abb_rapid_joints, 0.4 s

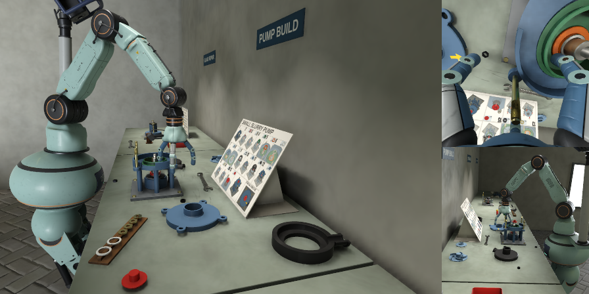R joints 31 26 111 5 39 -109, 393 -235 967, 0 1 -100, 26 97 1, 128, tips 0 -72 146, 62 36 146, -62 36 147. Torso joints 312. Base. Camera 283 -1247 1258, 27 94 -22, 96 -27 1
MoveAbsJ [30.7,26.2,110.9,4.5,38.9,-109.3], vmax, fine, tool0;
g_MoveTo 127.6;
Set_thumb [0.0,-71.7,146.3];
Set_index [62.5,36.0,146.0];
Set_middle [-62.0,35.7,146.6];
Set_torso [312.1];
Set_base [0.0,0.0,0.0];

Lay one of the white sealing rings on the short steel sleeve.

MoveAbsJ [27.8,23.6,113.4,4.0,38.3,-105.9], vmax, fine, tool0;
g_MoveTo 126.8;
Set_thumb [0.0,-72.1,146.7];
Set_index [62.3,35.4,146.9];
Set_middle [-62.1,35.6,146.5];
Set_base [-0.1,-0.1,0.0];
